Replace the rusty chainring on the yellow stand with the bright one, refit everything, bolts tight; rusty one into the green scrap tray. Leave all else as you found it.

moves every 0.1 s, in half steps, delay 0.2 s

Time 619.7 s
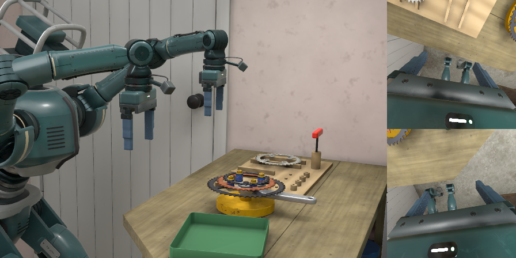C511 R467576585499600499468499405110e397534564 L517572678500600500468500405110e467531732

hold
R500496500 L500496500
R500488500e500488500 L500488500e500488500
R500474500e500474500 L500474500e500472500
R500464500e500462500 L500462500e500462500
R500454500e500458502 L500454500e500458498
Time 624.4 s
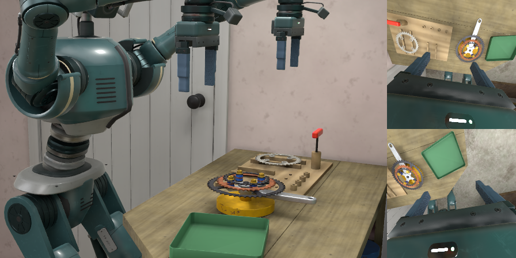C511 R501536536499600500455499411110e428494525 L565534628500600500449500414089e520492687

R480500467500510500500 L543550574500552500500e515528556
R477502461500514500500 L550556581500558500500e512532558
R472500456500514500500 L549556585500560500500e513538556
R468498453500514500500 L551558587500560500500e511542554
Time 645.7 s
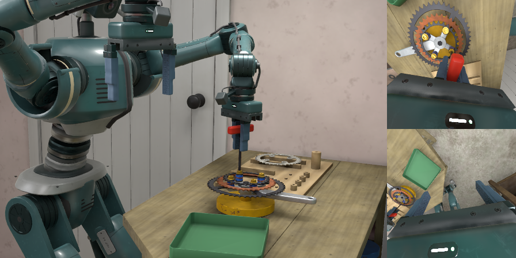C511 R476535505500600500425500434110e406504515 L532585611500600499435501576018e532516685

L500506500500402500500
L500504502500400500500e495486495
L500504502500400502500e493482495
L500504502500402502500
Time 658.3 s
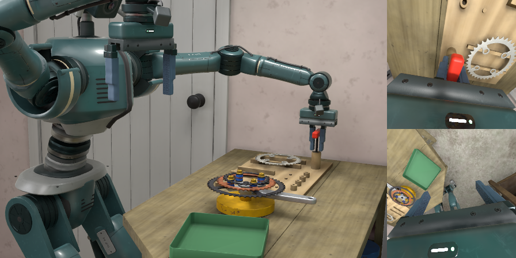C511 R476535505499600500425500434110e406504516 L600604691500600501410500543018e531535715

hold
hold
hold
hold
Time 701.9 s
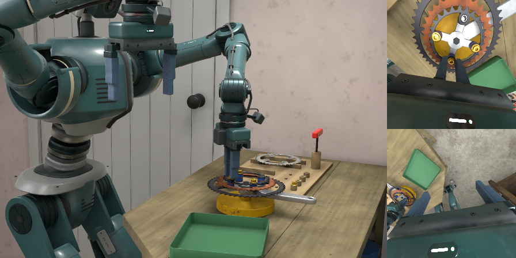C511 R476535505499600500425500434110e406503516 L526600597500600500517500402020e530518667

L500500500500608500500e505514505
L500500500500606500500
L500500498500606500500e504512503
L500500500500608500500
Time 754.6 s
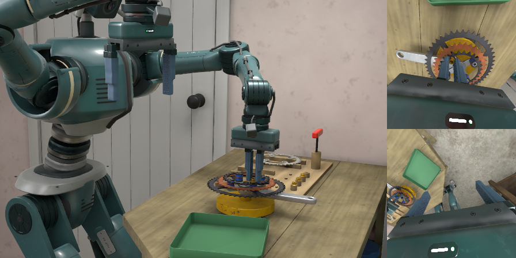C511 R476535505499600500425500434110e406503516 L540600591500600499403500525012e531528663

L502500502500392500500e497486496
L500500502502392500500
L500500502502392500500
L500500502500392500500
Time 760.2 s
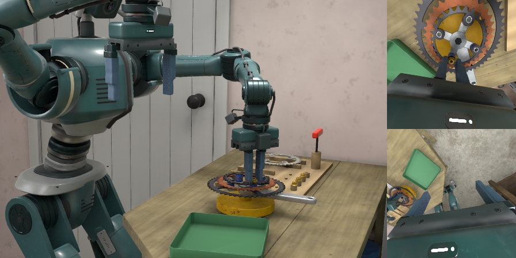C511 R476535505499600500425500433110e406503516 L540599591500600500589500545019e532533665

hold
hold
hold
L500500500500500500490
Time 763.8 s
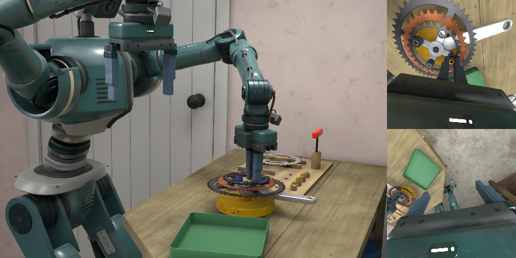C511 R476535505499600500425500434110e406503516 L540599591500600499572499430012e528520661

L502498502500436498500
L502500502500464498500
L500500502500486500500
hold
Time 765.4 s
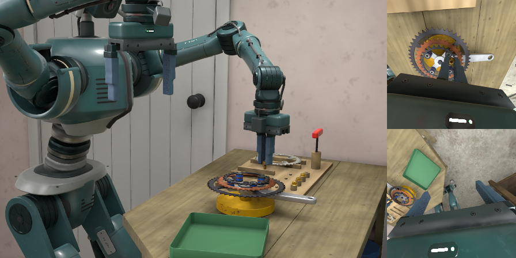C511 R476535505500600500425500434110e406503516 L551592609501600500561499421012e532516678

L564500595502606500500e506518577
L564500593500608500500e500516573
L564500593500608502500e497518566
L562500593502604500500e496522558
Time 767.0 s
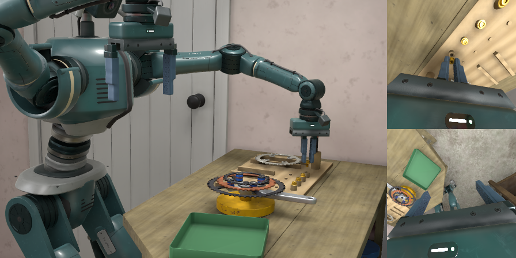C511 R476535505499600500425500434110e406503516 L588608665500600501400500494012e532534710

hold
L498508500
L498516500
L500516502
L502510500498500498500
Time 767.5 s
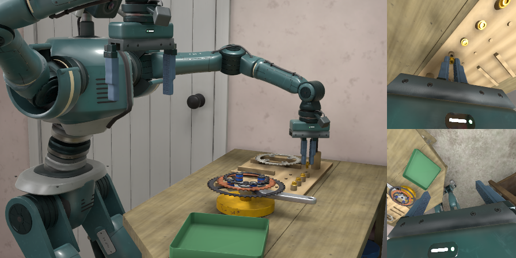C511 R476535505499600500425500434110e406503516 L588609665500600501400500494012e532534710

L500508500
L500506500
L500508500
L500510500
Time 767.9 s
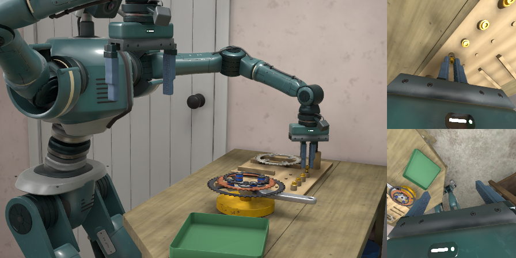C511 R476535505499600500425500434110e406503516 L588611665501600500400501494012e532535711

L500512500
L500510500
L500506500
hold
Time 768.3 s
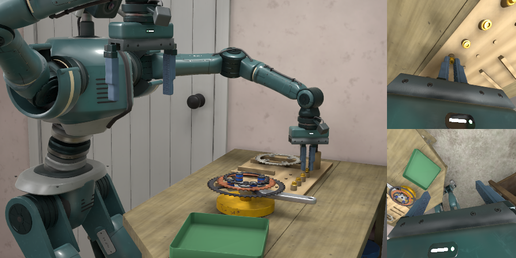C511 R476535505499600500425500434110e406503516 L588614665501600500400501494012e532537710

hold
L500500500500500500510
L500500500500500500508
hold
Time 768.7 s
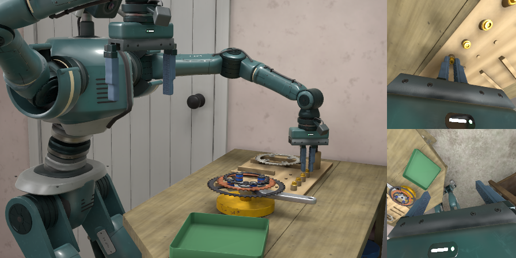C511 R476535505499600500425500434110e406503516 L588614665501600500400501494013e532537710

hold
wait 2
L500490500
L500476500
L498452500e499476504
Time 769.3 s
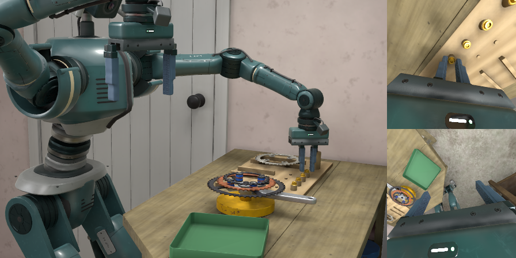C511 R476535505499600500425500434110e406503516 L588614665501600500400501494020e532536711

L495434495e497464504
L482432483500504500500
L465440471502508500503
L448460455502512500500
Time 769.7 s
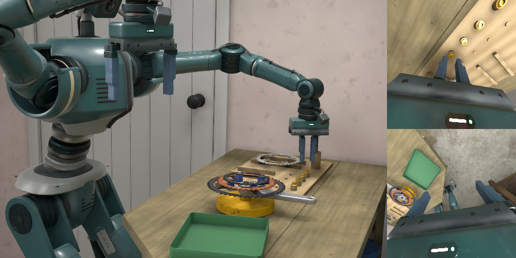C511 R476535505499600500425500434110e406503516 L587602664501600500400501495020e531530712

L432480438500516502500
L421494429500518502500e502486488
L417498426500518500500e505484476
L415500426500518500500e506488473
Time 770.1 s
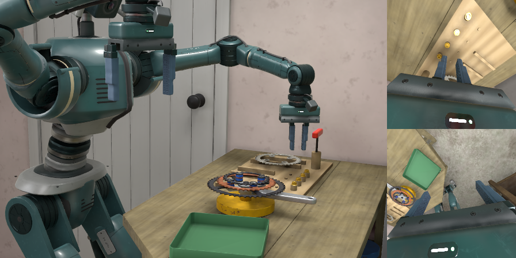C511 R476535505499600500425500434110e406503516 L575595653501600500400501505023e531526712

L415500426500518502500e507488465
L415500426500518502500
L417502426500518500500
L417502426500520500500
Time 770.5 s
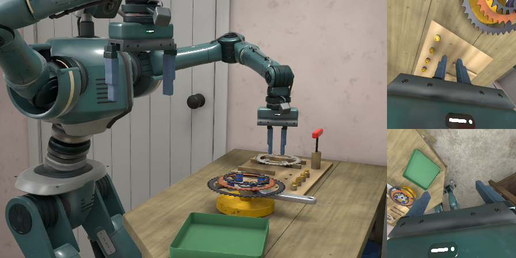C511 R476535505499600500425500434110e406503516 L558595638501600500401501517023e532524706

L417500426500520502500e506494436
L419500429500518502500e503490432
L422500431498516500500e499490431
L435500441498514500500
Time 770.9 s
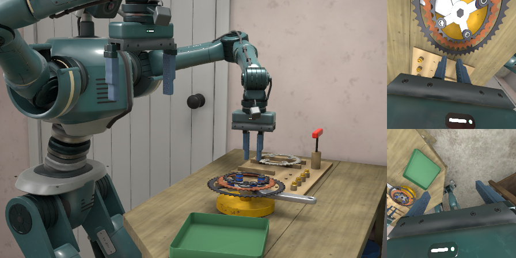C511 R476535505499600500425500433110e406503516 L538595620501600501406500533023e534522690

L451502455500512502500
L471508474
L487512488500502500500
L496510497
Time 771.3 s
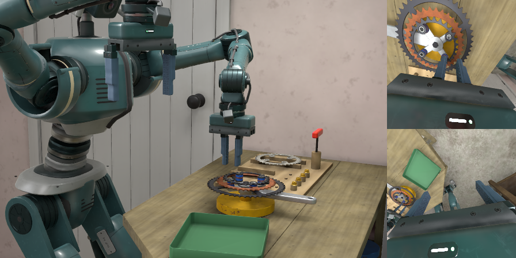C511 R476535505499600500425500434110e406503516 L526595608501600500409500542023e533521680

L498504500
hold
hold
L500506500
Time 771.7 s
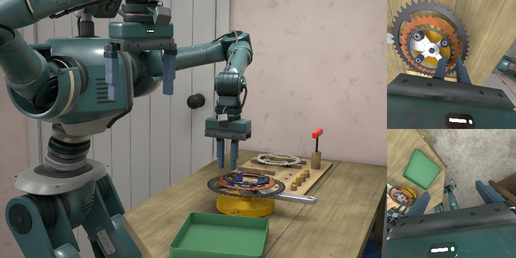C511 R476535505499600500425500434110e406503516 L524597607501600500409500542023e533522678

L500514500
L500518498
L500518498
L500516500
L500514500
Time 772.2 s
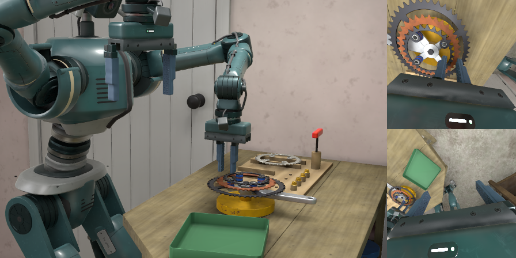C511 R476535505499600500425500434110e406503516 L524600607501600500409500542023e534524678

L500508500
hold
hold
L500500500500502500477
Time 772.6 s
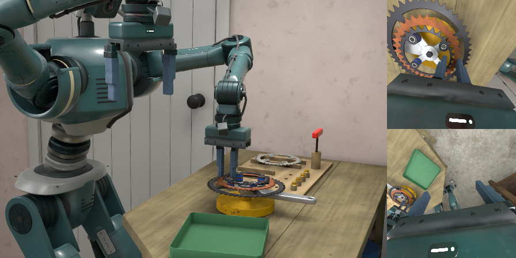C511 R476535505499600500425500434110e406503516 L524602607501600500409500542023e534525677

hold
hold
hold
hold
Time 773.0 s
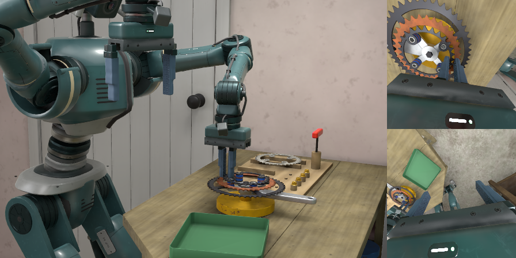C511 R476535505499600500425500434110e406503516 L524602607501600500410500543011e534525677

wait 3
L500492500
L500482502
L501474504e497480508
L502472512
L507478535
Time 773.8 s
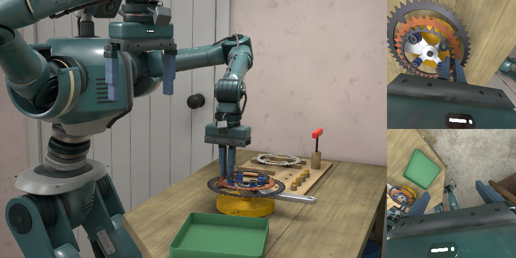C511 R476535505499600500425500434110e406503516 L524600607501600500410500543010e534523678

L512486562
L519494587
L523498604e492496604
L523500612e483498613
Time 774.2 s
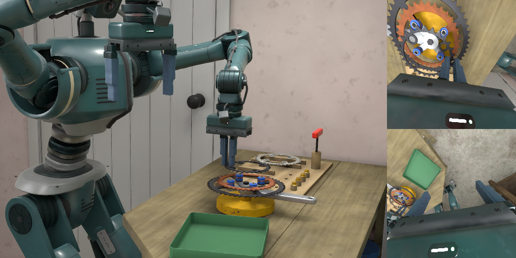C511 R476535505499600500425500434110e406503516 L525596614500600500410500543010e534521686

L521500614
L523500614
L523500614
L523502612
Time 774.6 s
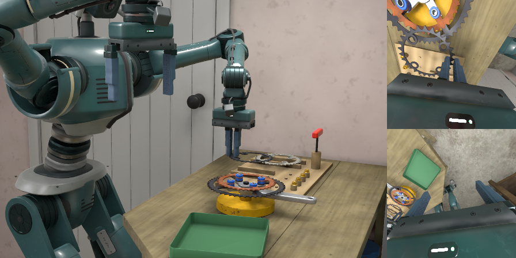C511 R476535505499600500425500434110e406503516 L531595642500600500410500543010e528523718

L522506608e441524597
L518522591
L513542568
L511560542
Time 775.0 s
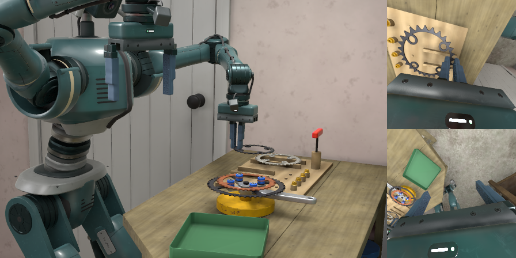C511 R476535505500600500425500434110e406503516 L535597666500600500410500543010e516529739

L506568519500500498500
L501554506
L500534502
L500514500
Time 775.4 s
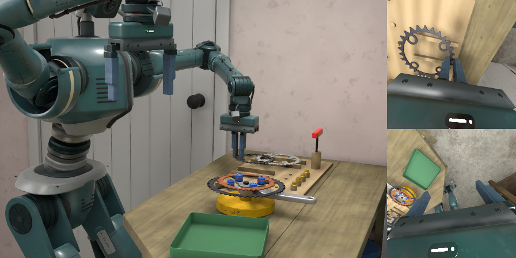C511 R476535505499600500425500434110e406503516 L537610674501600501410500543010e514534742

hold
L500500498
hold
hold
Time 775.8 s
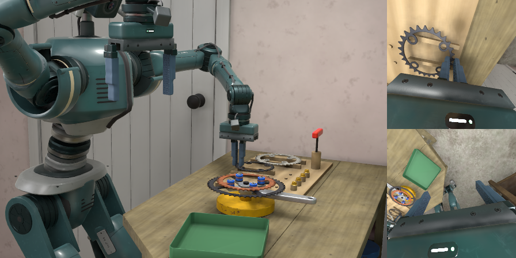C511 R476535505499600500425500434110e406503516 L537613674501600500410501543010e514535741

L500508500
L500514500500498500500
L500514500
L500510498
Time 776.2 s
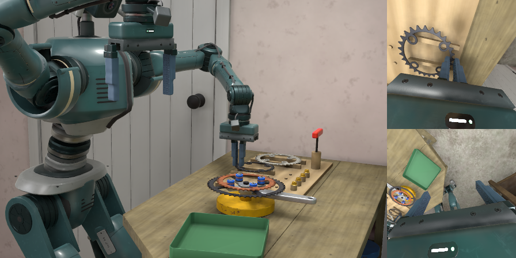C511 R476535505499600500425500434110e406503516 L537614674501600501410501543010e514535741

L500506500
hold
hold
hold
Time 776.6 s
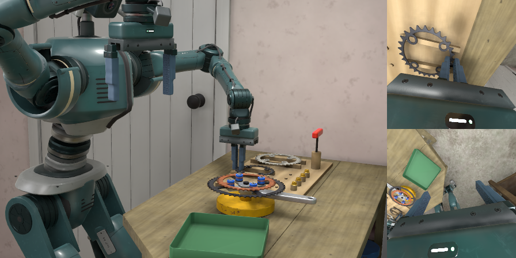C511 R476535505499600500425500434110e406503516 L537616674501600500409501543010e515535741

L500500500500500500510
hold
hold
hold
hold
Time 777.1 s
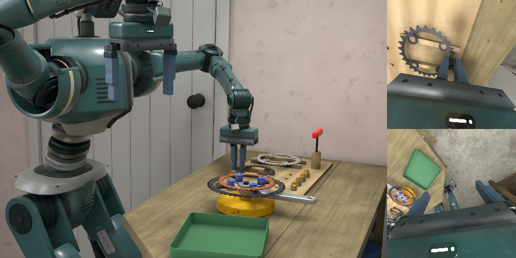C511 R476535505499600500425500434110e406503516 L537616674501600500409501542020e515535741

hold
L500490500
L500478500
L500458498e493482507
L501438494e493480505
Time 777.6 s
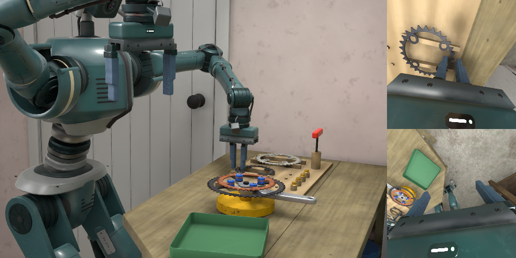C511 R476535505499600500425500434110e406503516 L537614674501600500409501542020e514535741

L502432482
L505438464502500500509
L508456439
L511474415
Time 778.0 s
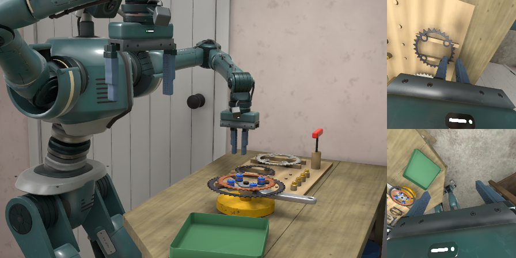C511 R476535505499600500425500434110e406503516 L537600670501600501410501543023e515530740

L511490401e557472409
L512498395498500502500e552476398
L514500393e544484397
L514500393e534488396
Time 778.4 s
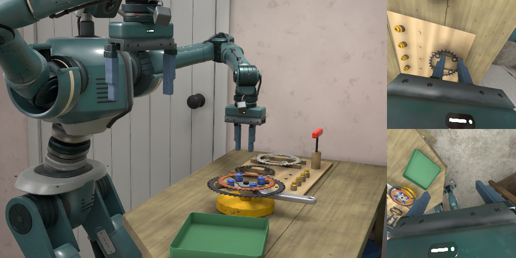C511 R476535505499600500425500433110e406503516 L540596649501600501409500543029e527524720

L512500393
L512500393
L514500397
L513500403
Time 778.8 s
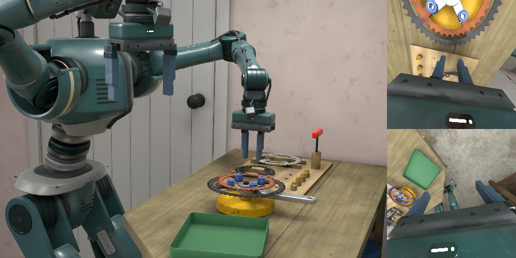C511 R476535505499600500425500434110e406503516 L543596625500600501410500543029e534523697

L511500419e500506423
L508502437e496502439
L505506462
L504510482
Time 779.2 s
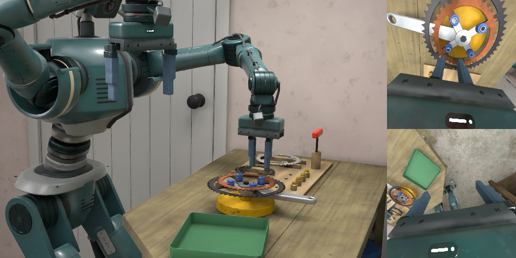C511 R476535505499600500425500434110e406503516 L546596607500600500409500543029e534524678

L503508494498500500500
hold
hold
hold
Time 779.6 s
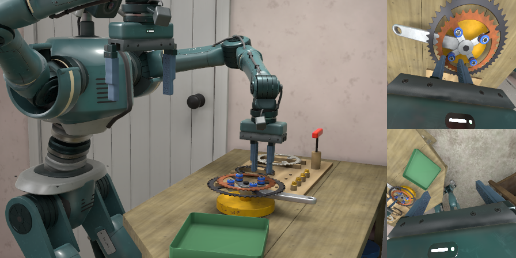C511 R476535505499600500425500434110e406503516 L546598604500600500410500543029e534526676

L500506500500500500497
L500512502
L500518502
L500518500
L502516500
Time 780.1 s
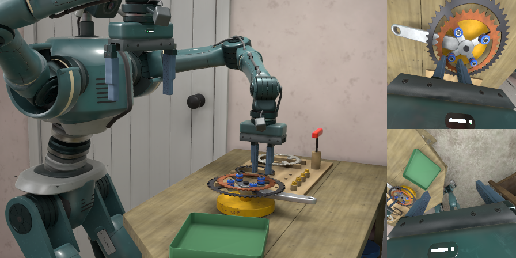C511 R476535505499600500425500434110e406503516 L546599604500600500410500543026e534526676

L502512500
L500506500
hold
L500500500500500500489
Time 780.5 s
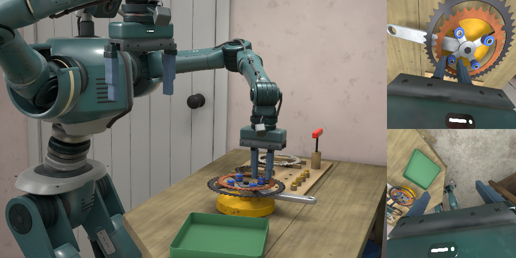C511 R476535505499600500425500434110e406503516 L546603605500600500410500543026e534528676

L500500500
hold
hold
hold
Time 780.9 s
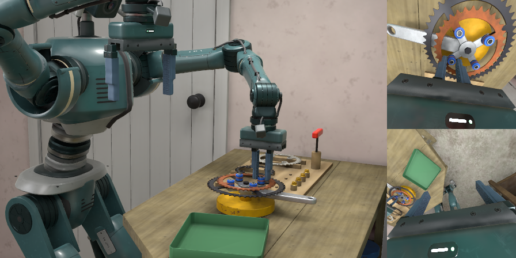C511 R476535505499600500425500434110e406503516 L546603605500600500410500543019e534528676

L500500500500500500495
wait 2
L500492500
L500484500
L500478500
L501476504
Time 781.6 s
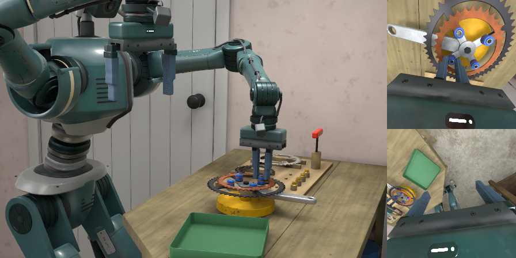C511 R476535505499600500425500434110e406503516 L546601605500600500410500543018e534528676

L508478517
L516484534e502488533
L528490560e503490553
L540496582e503496571
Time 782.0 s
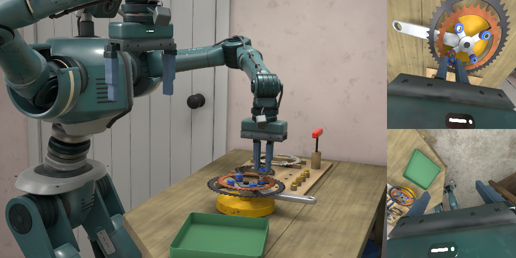C511 R476535505499600500425500434110e406503516 L548597608500600500409500543018e534525680

L544502595e500502579
L544508597e496506576
L538524582e494510564
L530546561
